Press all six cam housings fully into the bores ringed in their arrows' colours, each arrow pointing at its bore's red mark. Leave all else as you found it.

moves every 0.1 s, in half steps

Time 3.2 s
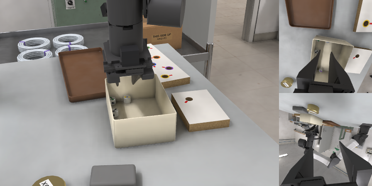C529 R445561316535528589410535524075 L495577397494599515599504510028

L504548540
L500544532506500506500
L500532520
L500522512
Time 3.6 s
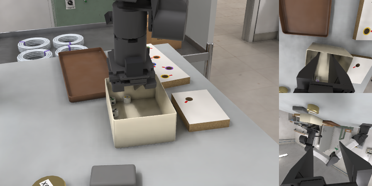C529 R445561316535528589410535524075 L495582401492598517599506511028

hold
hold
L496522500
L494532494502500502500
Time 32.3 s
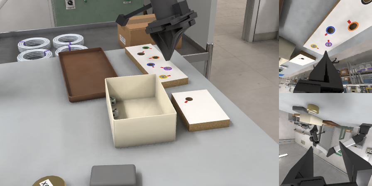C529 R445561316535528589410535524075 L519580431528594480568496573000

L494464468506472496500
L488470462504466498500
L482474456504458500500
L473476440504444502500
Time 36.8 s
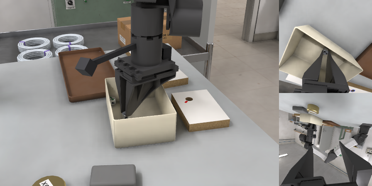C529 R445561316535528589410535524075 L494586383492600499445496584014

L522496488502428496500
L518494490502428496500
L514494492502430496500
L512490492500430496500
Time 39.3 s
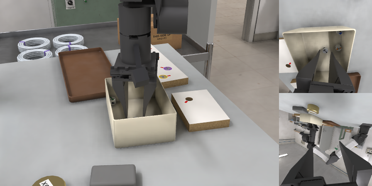C529 R445561316535528589410535524075 L498587380495600502402495520030

L502504496522574498500
L500496498522574492500
L504488500520574486500
L506488500520574482500
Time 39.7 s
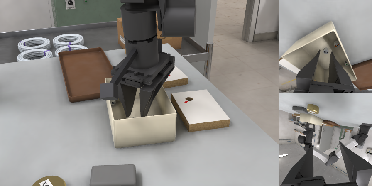C529 R445561316535528589410535524075 L498587380505599516422493562030

L504486502518574480500
L504486502514568480500
L504486502508562482500
L504490506502564488500
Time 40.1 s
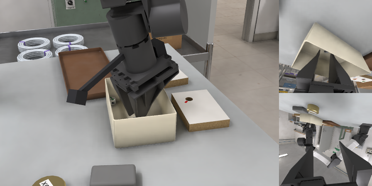C529 R445561316535528589410535524075 L499587380523596519455493589030

L504494510498568496500
L502498504494574500500
L502500504494574500500
L502498504496568498500
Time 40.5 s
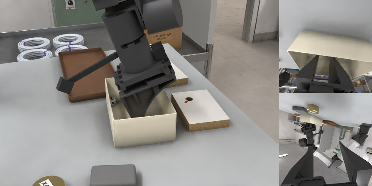C529 R445561316535528589410535524075 L499588381528596504500496600030

L502496504496562498500
L502500502496552498500
L500504502498544500500
L502502502498526500500
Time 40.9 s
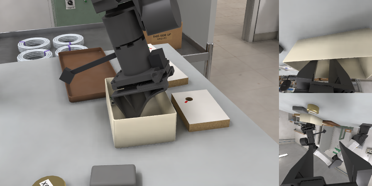C529 R445561316535528589410535524075 L499589381527596493535497594030

L502500502498512498500
hold
hold
L500498502498500500470
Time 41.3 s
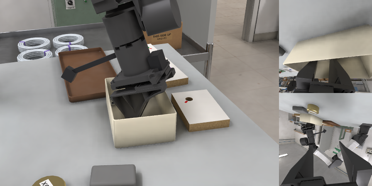C529 R445561316535528589410535524075 L499590381527596491540497592030

hold
hold
hold
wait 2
L502462500500500498500
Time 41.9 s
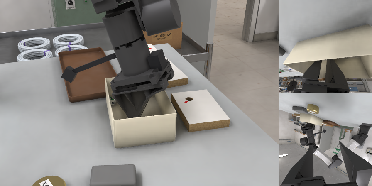C529 R445561316535528589410535524075 L499590381527596491540497592014

L504426498500500496500
L506396504498496494500
L508390518498486492500
L505418548496464494500
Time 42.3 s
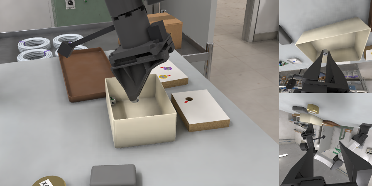C529 R445561316535528589410535524075 L499575383527596492535498594014

L501456586494442496500
L501482614490426498500
L499490622490420496500
L499494614490424496500
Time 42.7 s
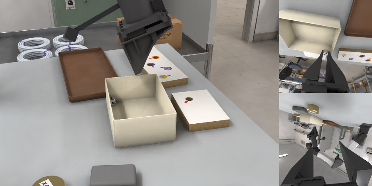C529 R445561316535528589410535524075 L500573402530595500490504599014

L495496602490430496500
L497508584492444498500
L497520572494450502500
L499516582498444502500
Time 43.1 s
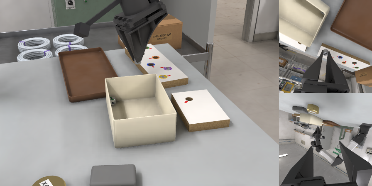C529 R445561316535528589410535524075 L499575417529595506455508589014

L501516598502430504500
L503520614506422502500
L505522616510422502500
L507520610512426496500
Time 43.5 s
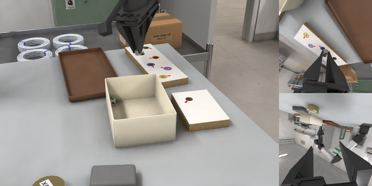C529 R445561316535528589410535524075 L499578437521595522418505558014

L511516606514428492500
L507512600514434488500
L507514594514440488500
L513524574512456490500
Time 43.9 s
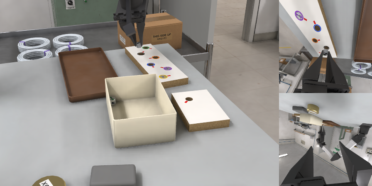C529 R445561316535528589410535524075 L500580454515591538402507521014

L517532550508474494500
L514528528
L510514514502494498500
hold
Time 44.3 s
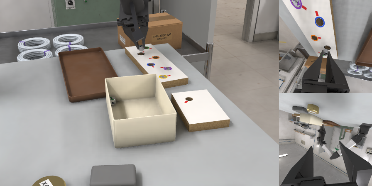C529 R445561316535528589410535524075 L501583457513591540401508514014

hold
L500520504502498502500
L494534500500500504500
L492540502500498504500
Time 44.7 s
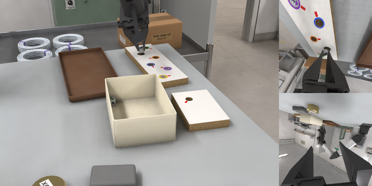C529 R445561316535528589410535524075 L501586457513591540401508514014

L496536498
L494524494
L490514488500500502500
L482512492
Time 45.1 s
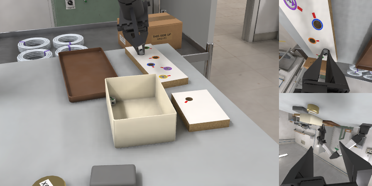C529 R445561316535528589410535524075 L501587457514590541401509514014

L474512494
L476512486
L482512476496502508500
L482518480490500516500
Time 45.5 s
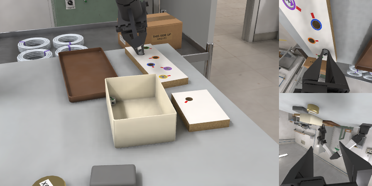C529 R445561316535528589410535524075 L500587457515590542401510514014

L484522482486500526500
L492522488484502528500
L496518490486502524500
L500520492488502520500
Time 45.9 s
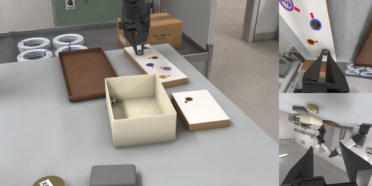C529 R445561316535528589410535524075 L500587457503593536401498513014

L500520494488500516500
L502520494490500514500
L502520492490500512500
L500520496492500508500
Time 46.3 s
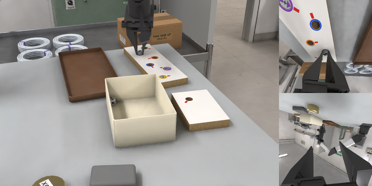C529 R445561316535528589410535524075 L500587457496594533401491513014

hold
hold
L500520492494500502512
hold
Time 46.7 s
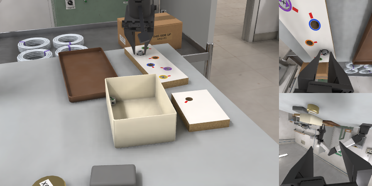C529 R445561316535528589410535524075 L500586457496594533401491513026

hold
hold
L502516494496502502500
L504504492498502500500
L502490500502502496500
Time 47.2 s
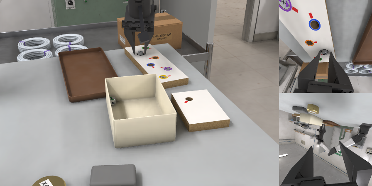C529 R445561316535528589410535524075 L500586457496594533401491514026

L500472512506502488500
L500462514506502484500
hold
L502472510
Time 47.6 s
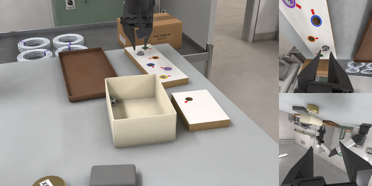C529 R445561316535528589410535524075 L500583458502593536401496515026

L500482508
hold
L500484504502500496474
hold
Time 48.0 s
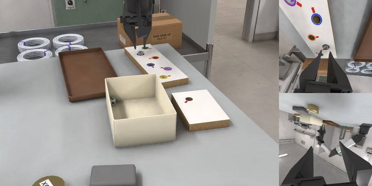C529 R445561316535528589410535524075 L500583458502593536401496514011

hold
hold
L498500502500500498500
L496520498498500502500
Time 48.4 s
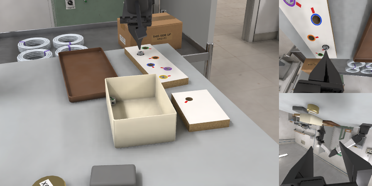C529 R445561316535528589410535524075 L500584458501593536401496514000

L496530496496502504500
L498532498
L496540498496500506500
L488546496494500508500
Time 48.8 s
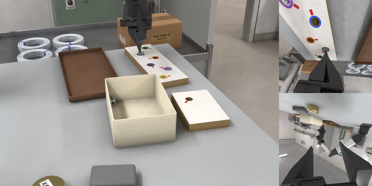C529 R445561316535528589410535524075 L500586458502594535401496515000

L484552490492500512500
L478558486492500516500
L476556486492500516500
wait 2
L486524488494502510500
L498492486496502504500
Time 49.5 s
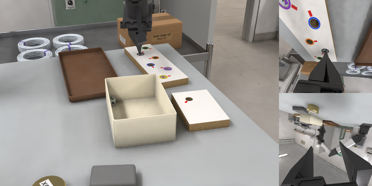C529 R445561316535528589410535524075 L500587457502594535401496515000

L506462486498504500500
L516438484500506492500
L516446470496508488500
L505464450490510486500
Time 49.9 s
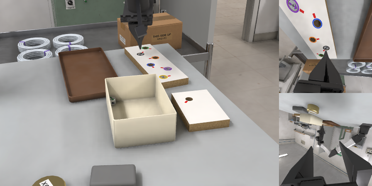C529 R445561316535528589410535524075 L501582455503594533402497518000

L493472432486514484500
L489476420482516482500
L487476406480520478500
L483482394476522476500
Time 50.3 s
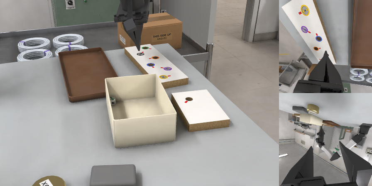C529 R445561316535528589410535524075 L500579441516596522404510526000

L479484384476522478500
L481484382478520482500
L485484394484516488500
L487484412490514494500
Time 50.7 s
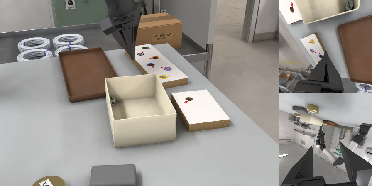C529 R445561316535528589410535524075 L496577420529596506410525535000

L489488418496512506500
L489492416498512518500
L489488416498512528500
L495488424498512532500
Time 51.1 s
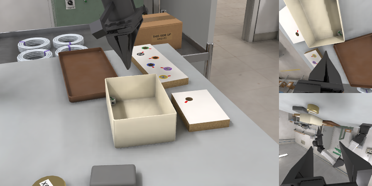C529 R445561316535528589410535524075 L494575405520598501411517542000

L495492434496510532500
L493498442496508532500
L495502452496506528500
L496502460496504524500
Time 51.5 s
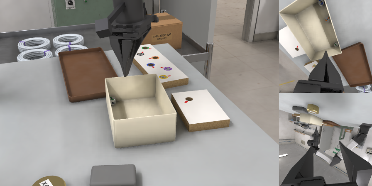C529 R445561316535528589410535524075 L493573395501600498412501547000

L498502468496504518500
L498502476498502514500
L500504484
L502504490498500504500
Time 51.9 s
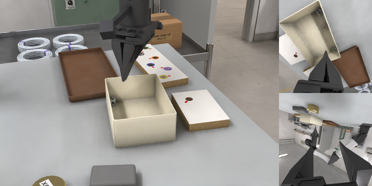C529 R445561316535528589410535524075 L492573391492600498413494549000

hold
hold
L504514484500524500528
L504524476500548498500
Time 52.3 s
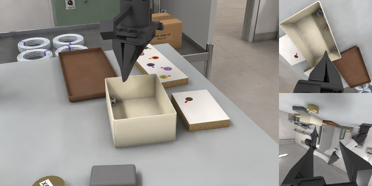C529 R445561316535528589410535524075 L493573390492600497415494553000

L502530468500564500500
L500530468498564500500
L502528468498562500500
L500526468498562502500
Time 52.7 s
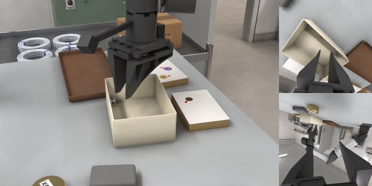C529 R445561316535528589410535524075 L492578385491600500442495582028

L500528466500560502500
L496530466500560504500
L492538470498556504500
L492542474498550504500
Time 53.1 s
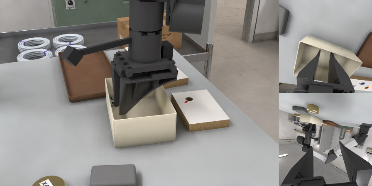C529 R445561316535528589410535524075 L491582379490599502477496597028

L494534484500534500500
L496522492500518498500
L496516498500506498500
hold
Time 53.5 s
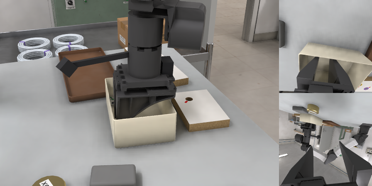C529 R445561316535528589410535524075 L491587377491600502491497600028

hold
hold
L500492500500502498472
hold
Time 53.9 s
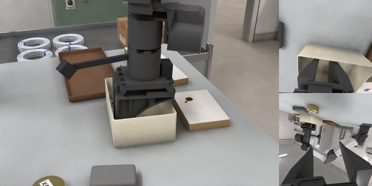C529 R445561316535528589410535524075 L490587377490600502491497600015

hold
hold
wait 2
L512498502500482500500
L522502506502460502500
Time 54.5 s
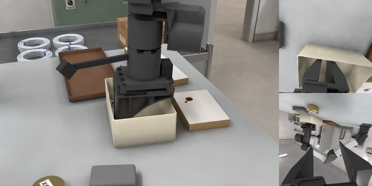C529 R445561316535528589410535524075 L491587377490599502488497599014

L528502504502442500500
L528504506502432498500
L524500506502428496500
L524494504502426494500
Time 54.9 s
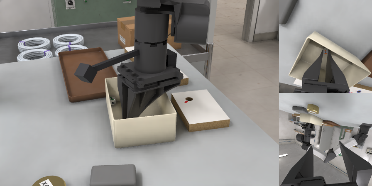C529 R445561316535528589410535524075 L495586378491600500449495586014

L520492502502426494500
L514488500500426494500
L512488500500430494500
L510490500500434496500
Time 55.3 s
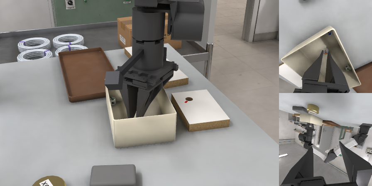C529 R445561316535528589410535524075 L498588378493600499416494554014

L508492500500442496500
L504494500500452496500
L502492502500470496500
L502492502498486498500
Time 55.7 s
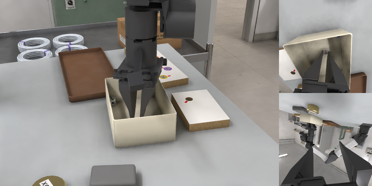C529 R445561316535528589410535524075 L498588378494600498404495526014

hold
hold
L502490500498496498516
hold
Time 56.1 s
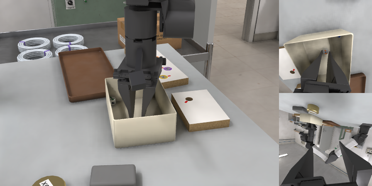C529 R445561316535528589410535524075 L498588378494600498403495525029

hold
hold
L500494500504514498500
L498500498514542498500
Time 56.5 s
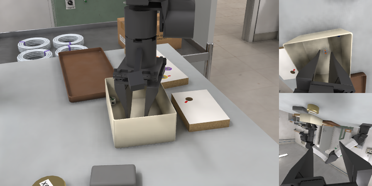C529 R445561316535528589410535524075 L498588378494600500405494530030

L502496498520564494500
L504492494524576486500
L502492496522580484500
L502492498522580480500
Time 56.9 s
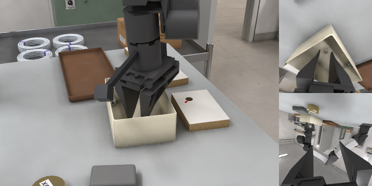C529 R445561316535528589410535524075 L499588378506599515429494570030

L502488500518580478500
L504482500514574476500
L506482498508570476500
L504486494504566482500
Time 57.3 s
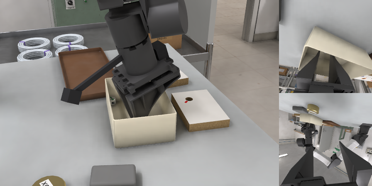C529 R445561316535528589410535524075 L499587378526595515469494595030

L502492498500568490500
L502496504498574496500
L500498506496580498500
L504496506494584498500
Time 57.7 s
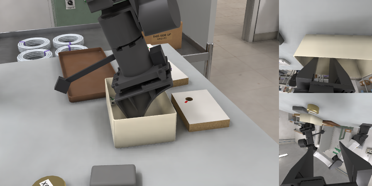C529 R445561316535528589410535524075 L499588378531595499517496599030

L506498506494584500500
L506504502494584502500
L504508500496578504500
L504510500496570504500
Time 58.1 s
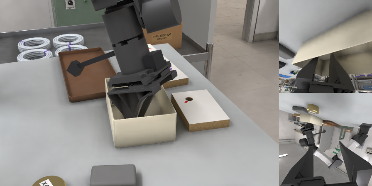C529 R445561316535528589410535524075 L500588378524595482564499577030

L506512500496562504500
L502512500496554504500
L502510500496538502500
L500508500498520502500
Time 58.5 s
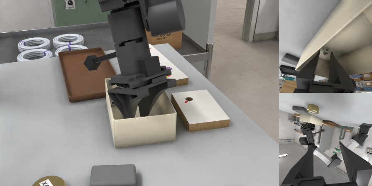C529 R445561316535528589410535524075 L500589378516595473585501553030

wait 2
L502504502
hold
L502506500498500502470
hold
